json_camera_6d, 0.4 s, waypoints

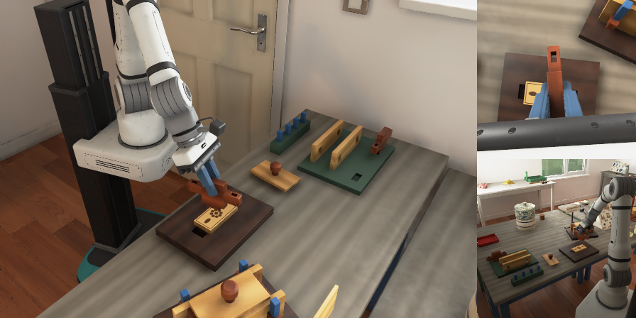R -54 64 897, 38 84 38, -44 52 -73, 17. Base. Camera 723, 0 -81 -58
{"arm": {"position": [-0.054, 0.064, 0.897], "rotation": [0.813, -0.110, -0.572, -0.442, 0.524, -0.729], "gripper": 0.017}, "base": [0.000, 0.000, 0.000]}

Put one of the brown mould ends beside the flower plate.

{"arm": {"position": [-0.091, 0.104, 0.901], "rotation": [0.739, -0.031, -0.673, -0.582, 0.474, -0.661], "gripper": 0.000}, "base": [0.000, 0.000, 0.000]}
